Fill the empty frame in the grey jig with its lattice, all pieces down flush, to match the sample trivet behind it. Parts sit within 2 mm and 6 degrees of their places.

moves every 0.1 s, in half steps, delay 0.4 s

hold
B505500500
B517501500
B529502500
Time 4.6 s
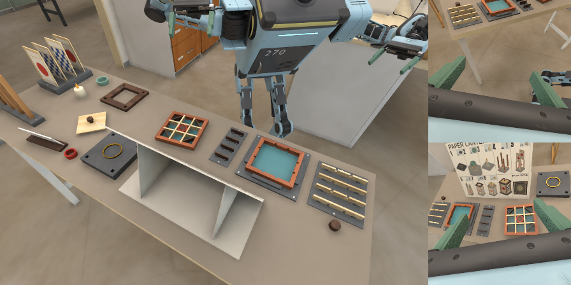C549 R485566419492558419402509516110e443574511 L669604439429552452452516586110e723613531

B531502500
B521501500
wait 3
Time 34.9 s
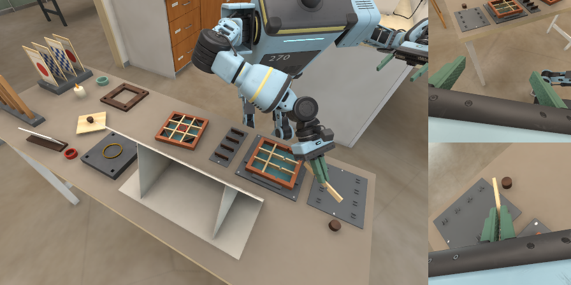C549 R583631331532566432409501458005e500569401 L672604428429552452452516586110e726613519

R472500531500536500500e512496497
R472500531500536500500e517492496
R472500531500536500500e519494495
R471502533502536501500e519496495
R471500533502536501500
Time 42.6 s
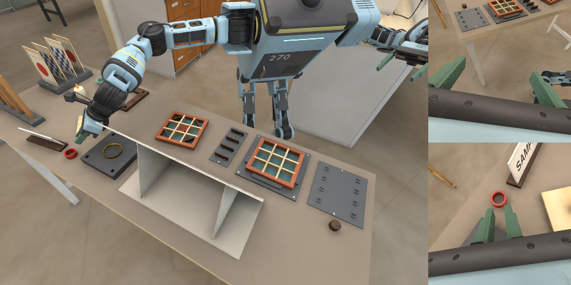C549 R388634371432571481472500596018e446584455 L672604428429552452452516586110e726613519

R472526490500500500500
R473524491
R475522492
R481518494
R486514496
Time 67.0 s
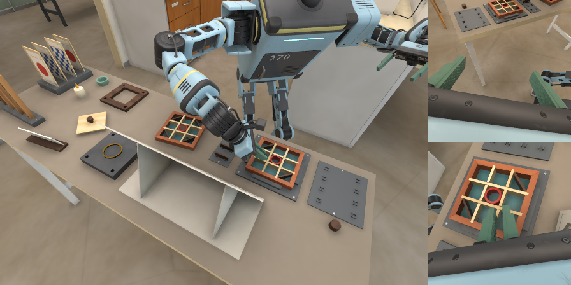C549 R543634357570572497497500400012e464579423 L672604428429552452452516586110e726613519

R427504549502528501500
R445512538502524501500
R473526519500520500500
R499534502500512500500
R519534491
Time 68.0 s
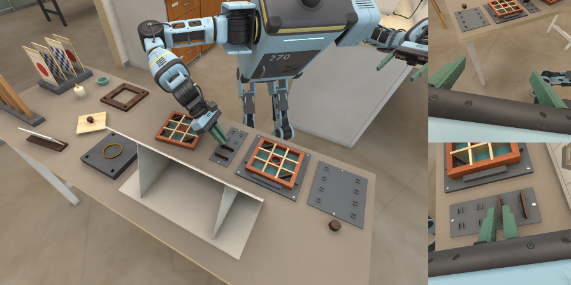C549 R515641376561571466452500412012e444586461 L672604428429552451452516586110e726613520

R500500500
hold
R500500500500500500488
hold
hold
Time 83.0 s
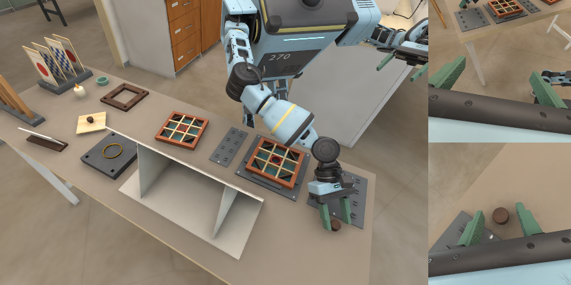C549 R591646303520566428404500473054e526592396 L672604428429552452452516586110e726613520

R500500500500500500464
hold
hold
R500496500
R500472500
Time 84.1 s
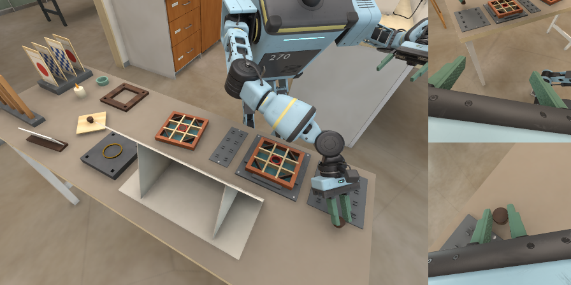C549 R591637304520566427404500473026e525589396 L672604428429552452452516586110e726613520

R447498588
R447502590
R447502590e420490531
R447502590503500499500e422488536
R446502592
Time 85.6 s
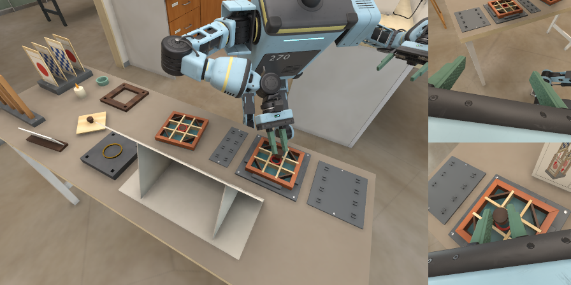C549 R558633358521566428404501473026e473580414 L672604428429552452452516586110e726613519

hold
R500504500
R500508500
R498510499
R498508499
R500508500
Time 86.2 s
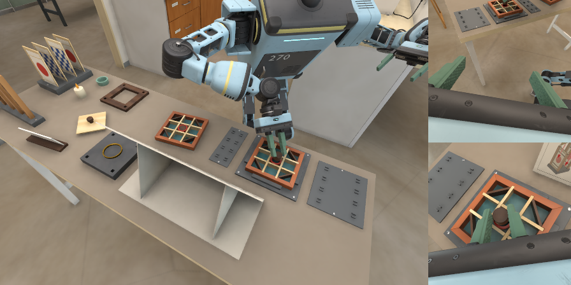C549 R558635358521566428404501473026e473582414 L672604428429552452452516586110e726613519

R500510500
R500512500500498500500
R499512502
R500510500
R500508500
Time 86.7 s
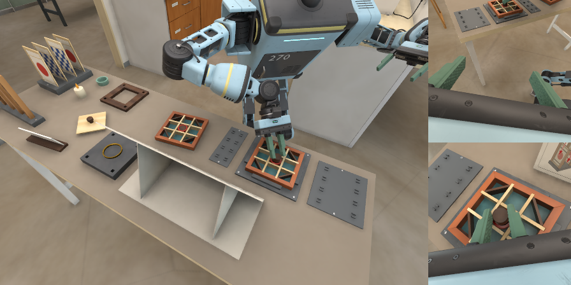C549 R558638358521566428404501473026e473583414 L672604428429552452452516586110e726613519

R500506500
hold
hold
hold
R500500500500500500528
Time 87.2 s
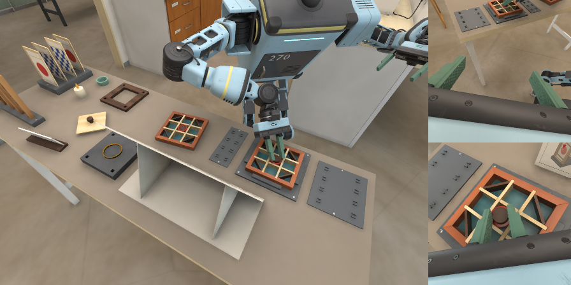C549 R558641358522566428404501472026e473585414 L672604428429552452452516586110e726613519

hold
hold
hold
R499488502
R498462504e496480505
R496436514e489466511
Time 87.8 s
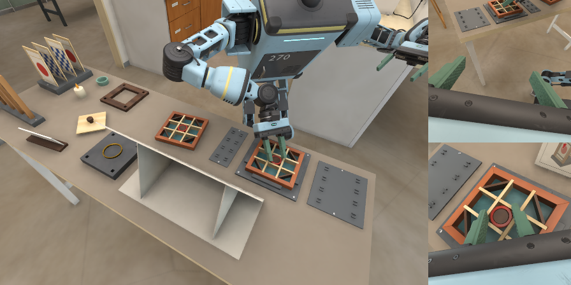C549 R558641358522566428404501472040e473585414 L672604428429552452452516586110e726613519

R492422534e484460517
R487420547e475462524
R486424548e475466528
R486438544
R490454533
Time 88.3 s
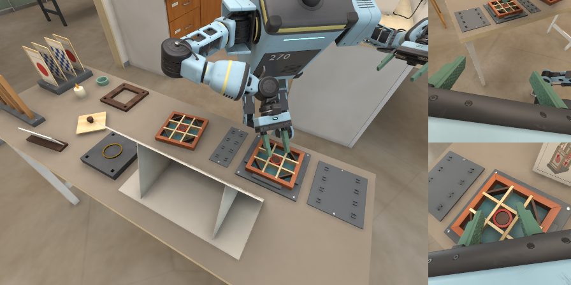C549 R557633359522566428404501472054e472581415 L672604428429552451452516586110e726613520

R495472522
hold
hold
R498500499
hold
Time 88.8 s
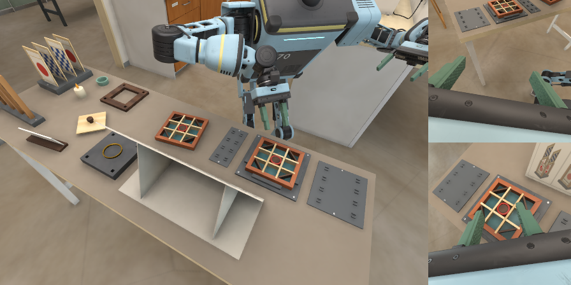C549 R554615371522566428404501472054e466573422 L672604428429552452452516586110e726613520

hold
hold
hold
hold
hold
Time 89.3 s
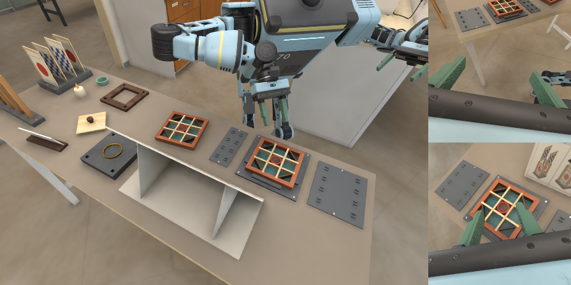C549 R553613372521566428404501472054e465573422 L672604428429552452452516586110e726613520

hold
hold
hold
hold
hold
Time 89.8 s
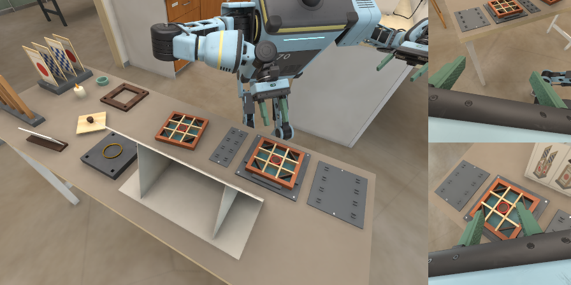C549 R553613372521566428404501472054e465573422 L672604428429552452452516586110e726613520

hold
hold
hold
hold
hold
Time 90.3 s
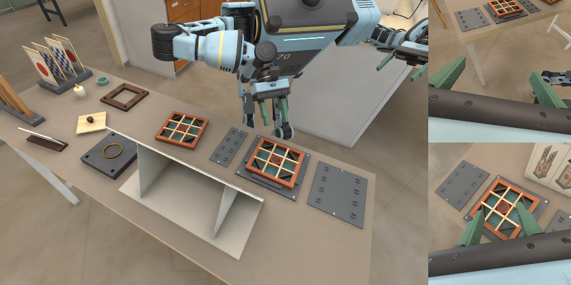C549 R553613372521566428404501472054e465573422 L672604428429552452452516586110e726613520

done
